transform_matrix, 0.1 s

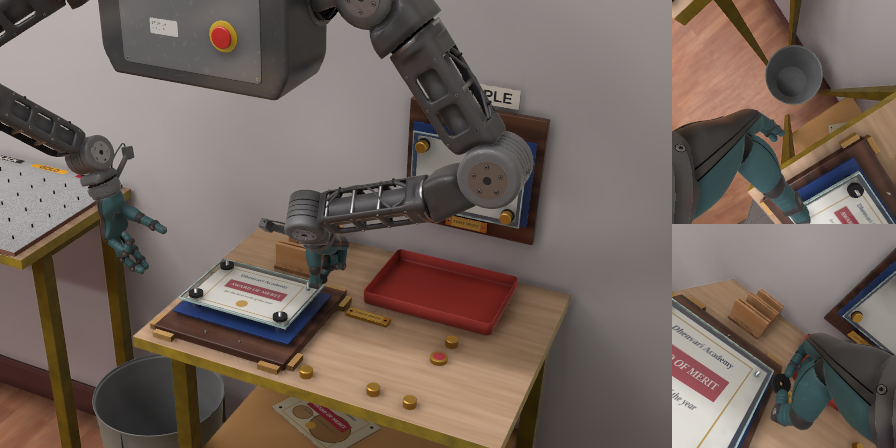R 136 -122 86, 0 -1 -100, 100 3 0, 11, tips 17 28 107, 18 64 108, 6 45 63, -10 43 56. L 89 241 94, 0 -87 -50, 0 -50 87, 96, tips 15 12 123, 24 -106 124, 6 -106 125, -10 -41 66. Base. Camera -1231 -764 1025, 80 36 -47, 42 -91 1
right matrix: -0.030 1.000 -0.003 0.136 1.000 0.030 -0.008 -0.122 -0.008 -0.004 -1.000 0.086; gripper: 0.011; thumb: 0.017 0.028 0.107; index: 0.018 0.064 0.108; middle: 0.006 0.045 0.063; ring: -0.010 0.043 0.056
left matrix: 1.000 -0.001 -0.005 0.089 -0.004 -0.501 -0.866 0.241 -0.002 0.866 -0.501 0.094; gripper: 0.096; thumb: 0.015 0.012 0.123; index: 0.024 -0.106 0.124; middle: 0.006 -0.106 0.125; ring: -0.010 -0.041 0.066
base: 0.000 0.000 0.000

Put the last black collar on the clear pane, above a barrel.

right matrix: 0.005 1.000 -0.002 0.147 1.000 -0.005 -0.008 -0.097 -0.008 -0.002 -1.000 0.087; gripper: 0.000; thumb: 0.017 0.033 0.104; index: 0.019 0.057 0.105
left matrix: 1.000 -0.001 -0.005 0.089 -0.004 -0.500 -0.866 0.241 -0.002 0.866 -0.500 0.094; index: 0.024 -0.106 0.125; ring: -0.010 -0.040 0.065
